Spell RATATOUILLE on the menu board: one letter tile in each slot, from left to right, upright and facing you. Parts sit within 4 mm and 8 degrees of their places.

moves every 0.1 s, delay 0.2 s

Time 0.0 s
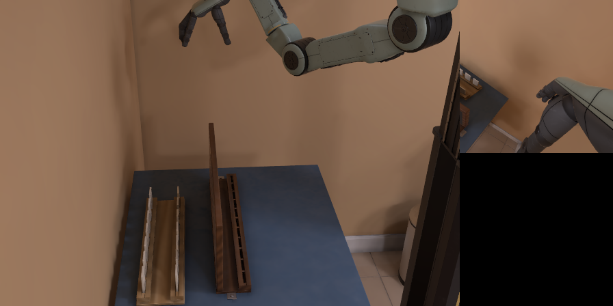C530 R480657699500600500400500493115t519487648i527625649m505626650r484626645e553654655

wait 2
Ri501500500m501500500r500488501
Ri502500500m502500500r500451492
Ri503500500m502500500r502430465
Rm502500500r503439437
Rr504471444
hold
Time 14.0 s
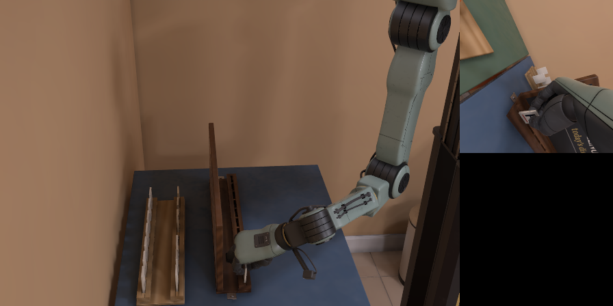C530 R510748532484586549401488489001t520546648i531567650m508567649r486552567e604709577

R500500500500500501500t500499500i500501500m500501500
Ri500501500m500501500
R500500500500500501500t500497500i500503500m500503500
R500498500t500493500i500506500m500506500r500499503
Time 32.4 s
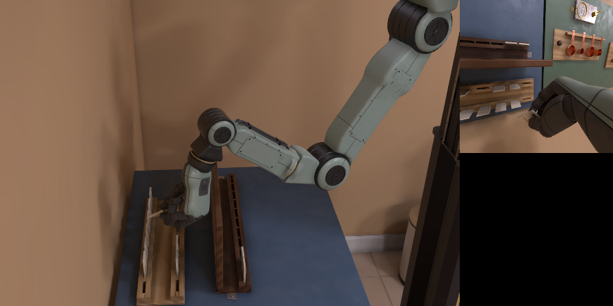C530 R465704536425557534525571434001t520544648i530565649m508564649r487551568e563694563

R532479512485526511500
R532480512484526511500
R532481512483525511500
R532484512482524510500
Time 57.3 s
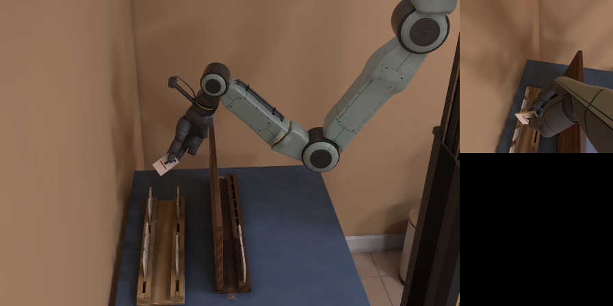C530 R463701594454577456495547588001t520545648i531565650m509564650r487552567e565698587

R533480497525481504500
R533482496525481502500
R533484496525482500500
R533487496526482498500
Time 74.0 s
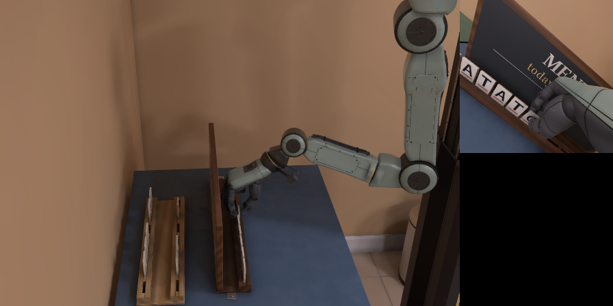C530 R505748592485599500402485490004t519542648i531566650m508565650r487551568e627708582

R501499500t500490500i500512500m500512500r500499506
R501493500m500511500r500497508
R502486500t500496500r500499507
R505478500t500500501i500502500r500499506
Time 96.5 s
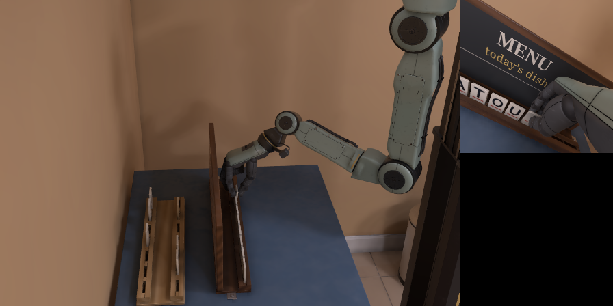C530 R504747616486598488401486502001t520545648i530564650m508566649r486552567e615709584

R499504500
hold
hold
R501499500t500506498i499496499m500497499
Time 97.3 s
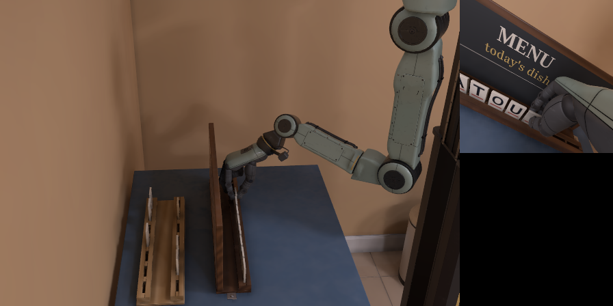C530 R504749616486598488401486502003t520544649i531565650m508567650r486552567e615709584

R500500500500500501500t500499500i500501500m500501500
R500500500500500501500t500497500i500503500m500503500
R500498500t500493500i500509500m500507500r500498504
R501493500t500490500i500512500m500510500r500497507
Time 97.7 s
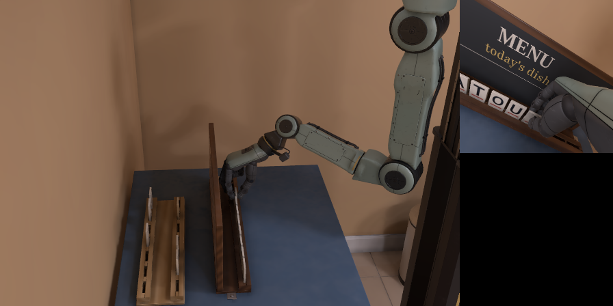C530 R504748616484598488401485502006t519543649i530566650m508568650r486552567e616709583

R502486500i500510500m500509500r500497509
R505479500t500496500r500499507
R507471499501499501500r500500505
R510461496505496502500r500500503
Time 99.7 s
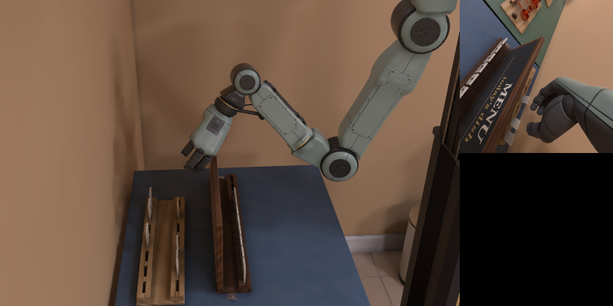C530 R474703584456578543475535410027t519533649i530579650m508579649r486549580e569700586

R477525479513476486500
R480524480511477486500
R482523481510477487500
R485521482509477487500
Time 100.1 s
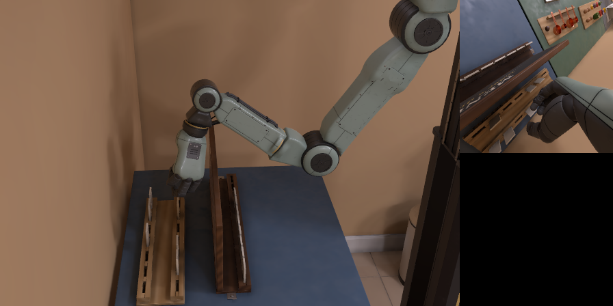C530 R463715575456578544517555418027t519533649i530579650m508579649r486549580e554691580

R487520484507477486500
R490519484506477486500
R492517486504478487500
R495515486503479487500
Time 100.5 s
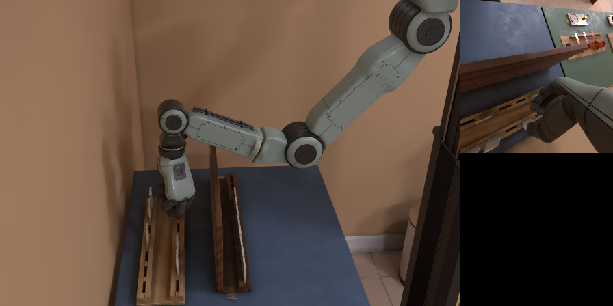C530 R457724567459582539555557439027t519533649i530579650m508579649r486549580e542681574

R499514488502479487500
R502513489501478487500
R506512490499477486500
R509511490497477485500
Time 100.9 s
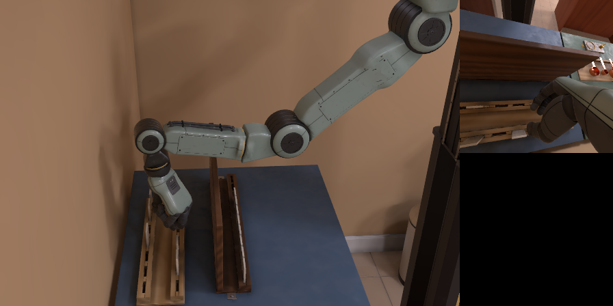C530 R457731561465589529582544464027t519533649i530579650m508579649r486549580e533670569

R511510492496479487500
R511509494495483489500
R511508496496487491500
R509506497497490493500
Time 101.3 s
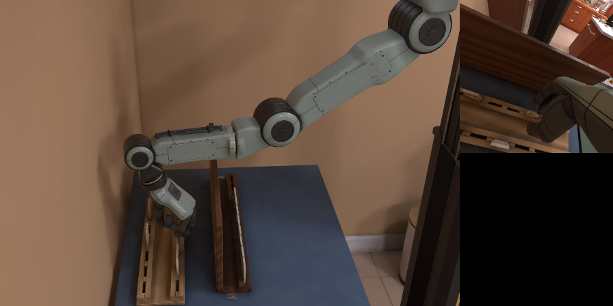C530 R462736557477596514597525492027t519533649i530579650m508579649r486549580e527660565

R505504498497494496500
hold
R500500501500500500500
hold
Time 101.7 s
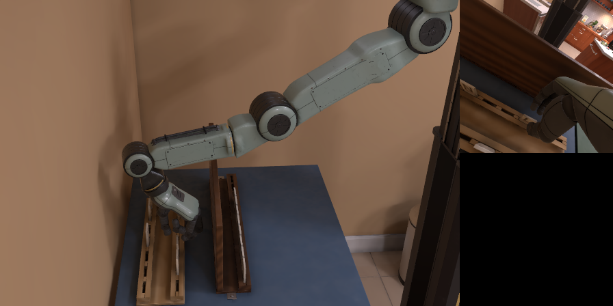C530 R464738555482598508598518501027t519533649i530579650m508579649r486549580e526658565

R500500500
R500505500500500501500t500504500i500497500m500497500
R501513500500499503500t500505500i500496500m500496500
R501517500500499504500i500496500m500496500
R501518500500500504500t500504500i500496500m500496500
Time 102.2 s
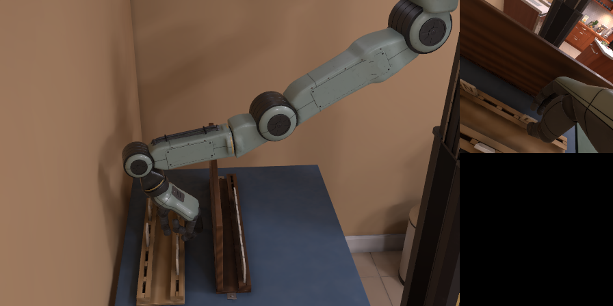C530 R464740556481598509598519501024t519535649i530577650m508578649r486549580e527660565

R500513500500500503500t500504500i500496500m500496500
R501508500i500496500m500496500
R500503500500500501500t500504500i500495500m500496500
Rt500504500i500495500m500496500
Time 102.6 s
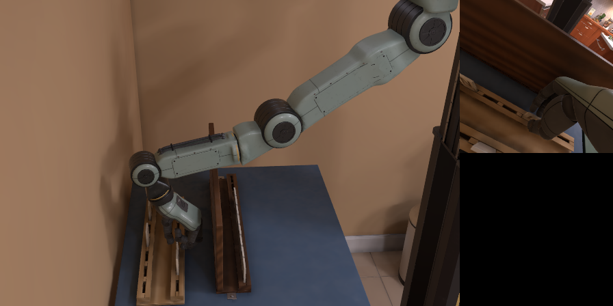C530 R465747555476597509597524502013t520540649i530572650m508573650r486549580e529663565

Rt500504500i500495500m500496500
Rt500504500i500495500m500495500
Rt500502500i500495500m500495500
Rt500502499i500499499m500500499
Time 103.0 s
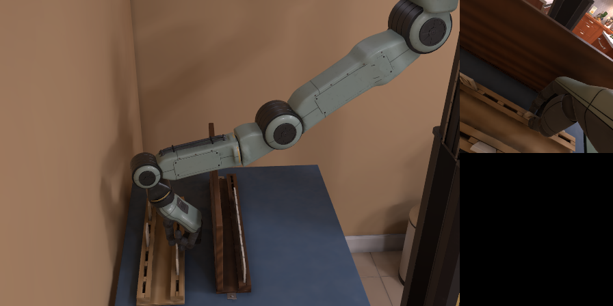C530 R465747555475597509597525502004t520544649i531567650m508568650r486549580e529664565

R500496500500500499500t501507498i499498499m500499499r500500498
R499488500500500497500t501511496i499498498m499498498r500500496
R497479500501501497500i499496498m499496498
R496473500504503498500t501509497i499494498m499495498r500500496
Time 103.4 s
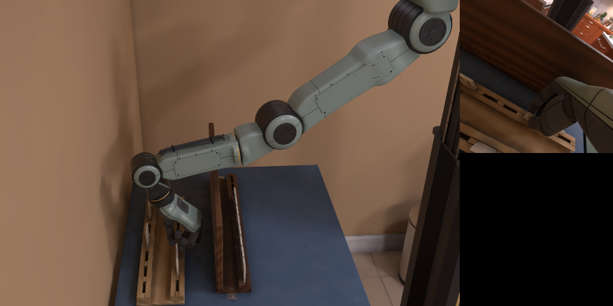C530 R465746555477597509597523502003t520545649i531566650m508568650r486549579e528662565

R493474500508509502500r500500497
R488478502512516509500r500500497
R488483505514521513500m500495498r500501497
R490486508512524513500
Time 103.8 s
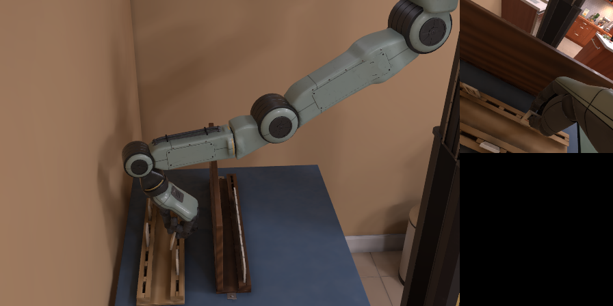C530 R462735556477595519597525494001t520547648i531566650m508567650r486549574e527659563

R491487511508525514500r500501497
R492488513505524516500
R495489514502522516500r500501497
R497489514499520516500
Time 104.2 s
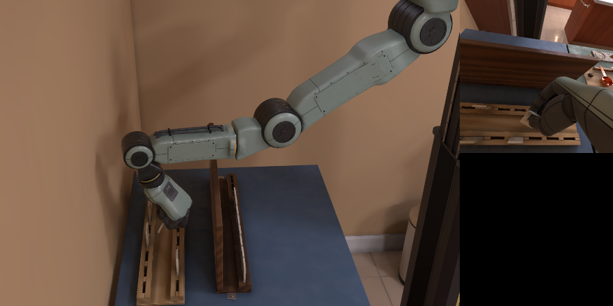C530 R457728561469584544581547466001t520547648i531566650m508567650r486550570e531665565

R499489514497518515500
R502487516495517515500r500501499
R505485517494517515500
R507483519493517514500
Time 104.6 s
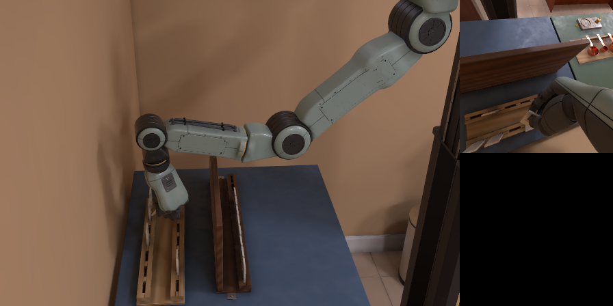C530 R455722568465578552554562443001t520547648i531566650m508567650r486551568e539677571

R510481520492517514500
R513479521491518514500
R516477523491518514500
R519475525490519514500
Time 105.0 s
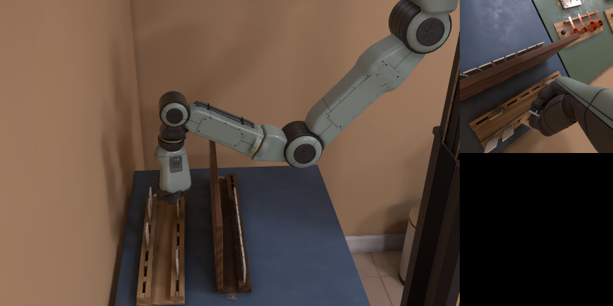C530 R459714576462576552521563425001t520547648i531566650m508567650r486551568e549687578

R522474527489520514500
R525472529488520515500
R528471530487521515500
R531472531486521515500
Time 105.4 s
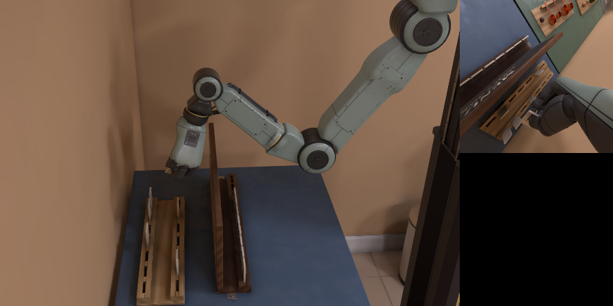C530 R468702588460576551484549414001t520547648i531566650m508567650r486551568e561695586

R534475532485522514500
R537478533484523513500
R537485534483523511500
R537494534482523508500
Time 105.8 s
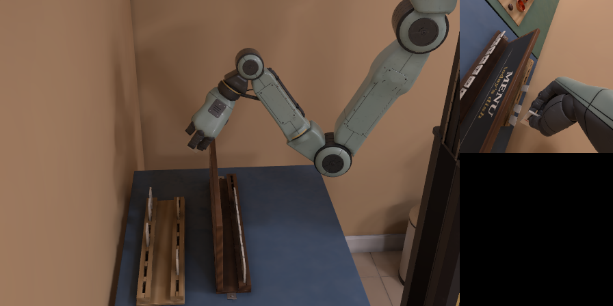C530 R483690601459579546448521417001t520547648i531566650m508567650r486551568e575702593

R535506532481523504500
R530519530480522500500
R524530527479522498500
R518539525478521496500t500507498i499494498
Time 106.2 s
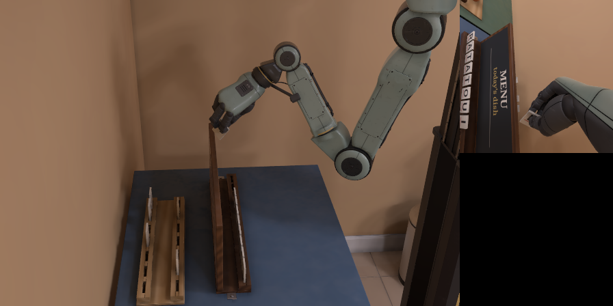C530 R499690615465587535421493439001t520547648i531566650m508567650r486551568e592707595

R514546522478519495500
R510552520479518494500
R504555516481517494500
R498556512483514495500
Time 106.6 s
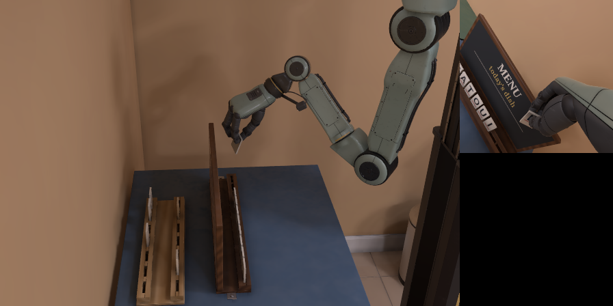C530 R507709625479597511406483471001t519546648i531565650m508567650r486551568e604709591

R494552507488510496500
R491543501494506497500
R491533497497503499500
R493523496
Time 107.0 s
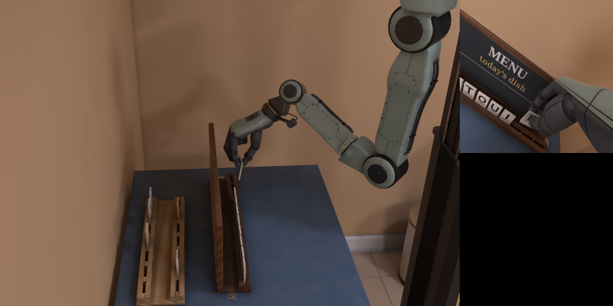C530 R507732629487599491401486493001t519546648i531565650m508567650r486551568e607709589

R495515497
hold
hold
hold
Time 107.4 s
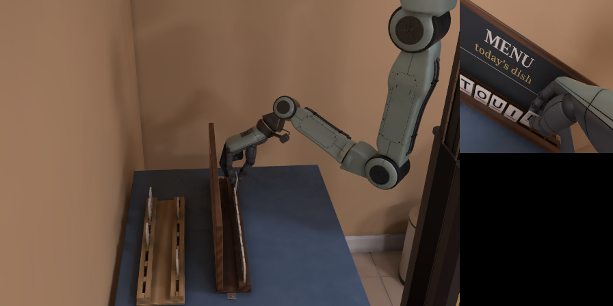C530 R504742627487599490401486495001t519546648i531565650m508567650r486551568e608709589

hold
R501502500500502500500
R502504500499505500500
R501504500
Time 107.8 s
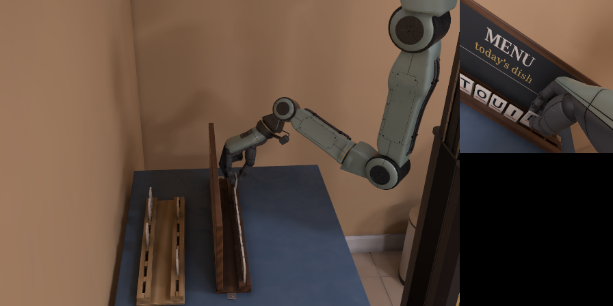C530 R504742627487599490401486496001t519546648i531565650m508567650r486551568e608709588

R500503500
R500505500
R500506500
R499507500
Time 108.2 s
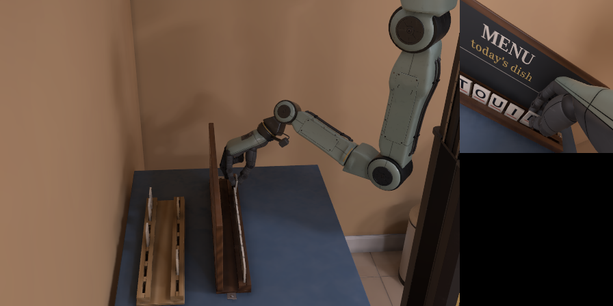C530 R504744627486599490401486499001t519546648i531565650m508567650r486551568e609709588

R497508499
R497508499
R497506500
R498504500
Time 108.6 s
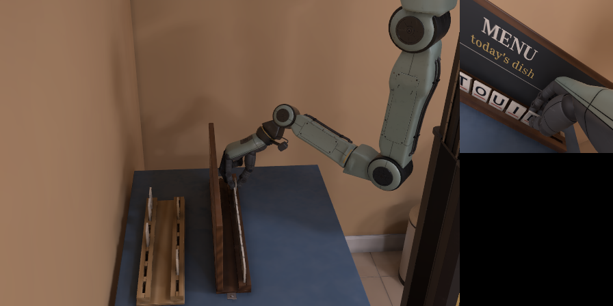C530 R503747627486599490401486499001t519546648i531565650m508567650r486551568e609709587

R500501500
hold
hold
R500500500t501506498i499495498m500496498
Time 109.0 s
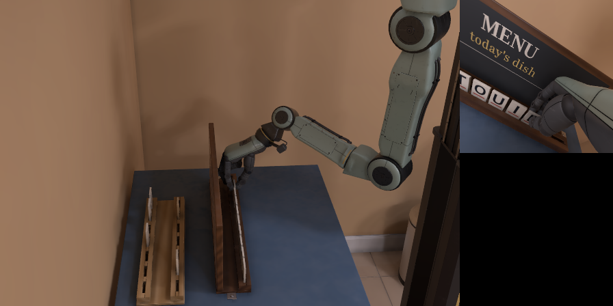C530 R503748627486599490401486499001t519546648i531565650m508567650r486551568e609709588

R501499500t500502499i500498499m500499499
R501499500500500501500t500499500i500501500m500501500
hold
R501500500500501501500t500499500i500501500m500501500
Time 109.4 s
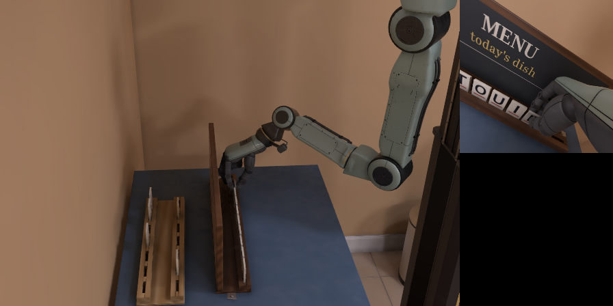C530 R503748627486598490401486499002t519545648i531566650m508567650r486551568e610709587

Rt500499500i500501500m500501500
R500500500500500501500t500497500i500503500m500503500
R500499500t500493500i500508500m500507500r500499503
R501493500t500490500i500511500m500510500r500497507
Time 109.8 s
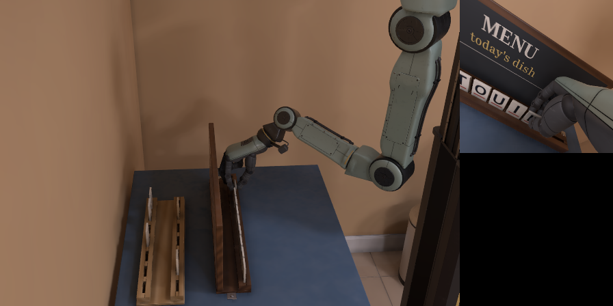C530 R503748627484598490401484500006t519543648i531567650m508569650r486551568e610709587

R502486500i500510500r500497508
R504479501r500498508
R507471501499501501500r500500505
R508460501497504502500r500500504
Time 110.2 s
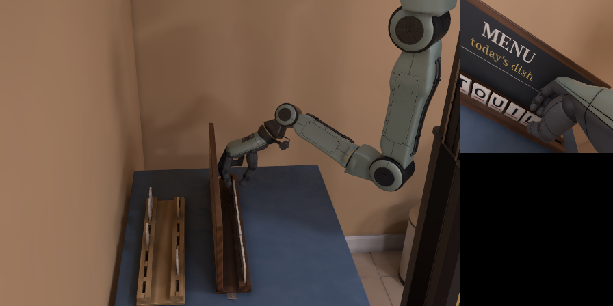C530 R505742627484598490401484500026t519534648i531579650m508579650r486548576e610709587

R507451502495508502500
R502445503493511503500
R495444502491514504500
R485446502487516505500
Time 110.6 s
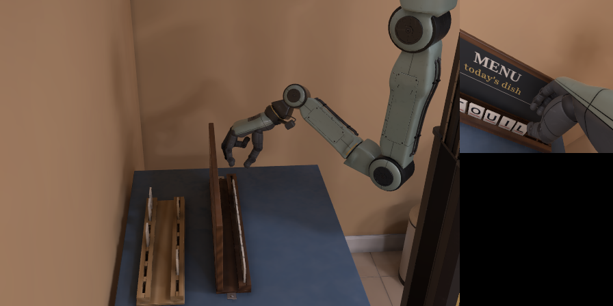C530 R507721628478597485403480512027t519534648i531579650m508579650r486548580e609709588

R476450501483517504500
R465463500479518501500
R457477500477518498500
R455492499476518495500
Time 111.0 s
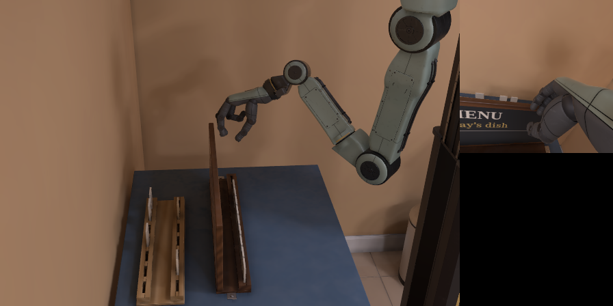C530 R496700628468590469411483542027t519533648i531579650m508579650r486548580e598708596

R456502498476518493500
R459510496477518490500
R462514496478519489500
R465518497480520488500
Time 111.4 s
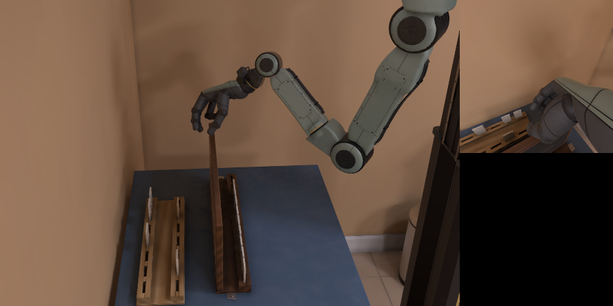C530 R477699626467578447426513566027t519533648i531579650m508579650r486548580e582703603

R468520497481520486500
R471521496482521486500
R473521495484522486500
R476520495485522485500
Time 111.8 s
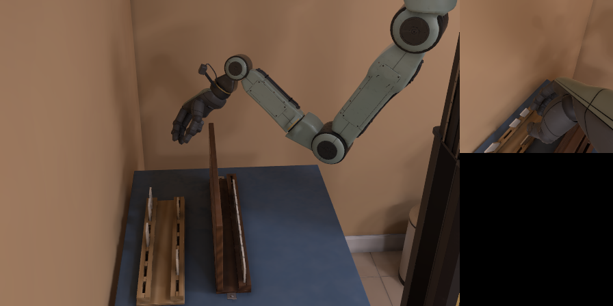C530 R462707624463567435455548575027t519533648i531579650m508579650r486548580e569697606

R479520495486523485500
R481520495488524485500
R484520495489525485500
R486519494491525485500
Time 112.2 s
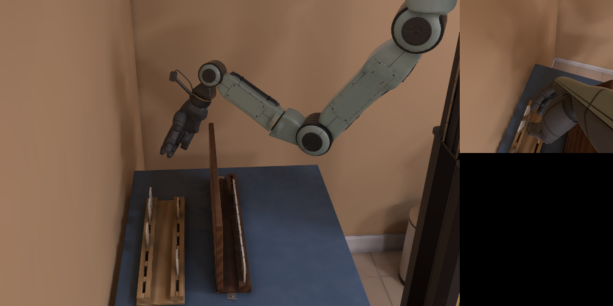C530 R452716621455562435495570571027t519533648i531579650m508579650r486548580e558691606

R488518494492525485500
R490517494493526485500
R491517494495527485500
R492517493496527485500
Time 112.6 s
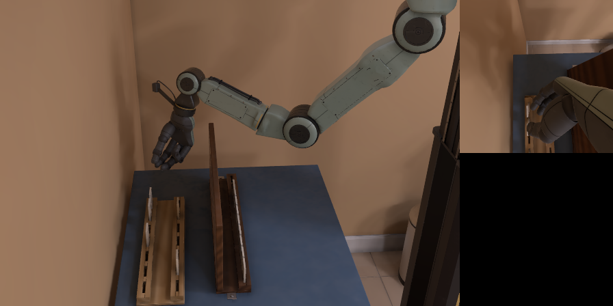C530 R446725619447565446537575554027t519533648i531579650m508579650r486548580e548684605

R493517493497528486500
R494516493499528488500
R494515492500527489500
R496512492501524491500
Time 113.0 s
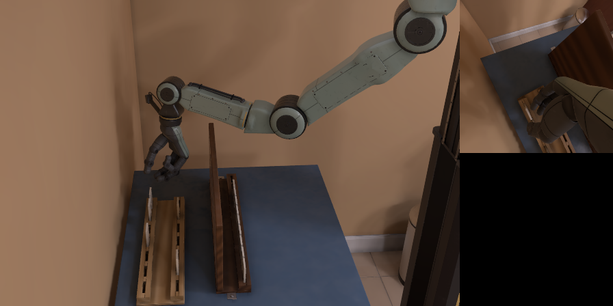C530 R442733617443575467570566527027t519533648i531579650m508579650r486548580e538676603

R497510493501519493500
R498508496501514495500
R498504497501510497500
R499502498501505499500
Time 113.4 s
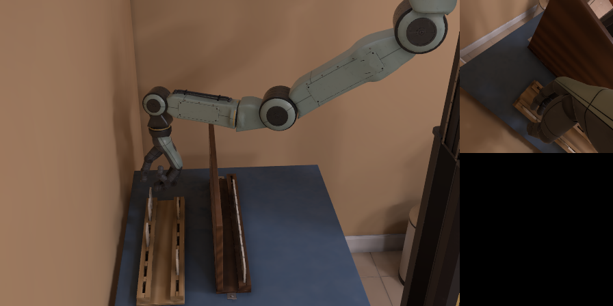C530 R440738615444582486582557504027t519533648i531579650m508579650r486548580e532668601

hold
R501500500500500500500
hold
R500502500i500498500m500498500
R500510500t500504500i500495500m500495500
